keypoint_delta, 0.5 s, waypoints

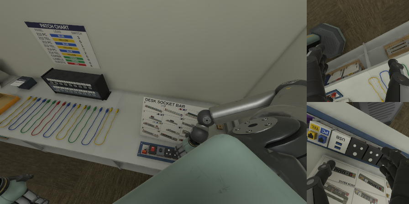R 198 733 230, -4 100 -1, -95 -4 -31, 96, tips 0 -58 146, 23 56 147, 0 56 147, -23 56 147. L -505 628 33, 1 100 0, -71 1 70, 126, tips 0 76 145, 23 -74 147, 0 -74 147, -23 -74 147. Base. Head -30 50. Camera 839, 0 77 64, 100 0 0

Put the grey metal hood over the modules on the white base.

R628501500435498562579501432t500501499i500498500m500499500r500498500 L499500501501501499501501499i500500500m500500500r500500500 B500500500
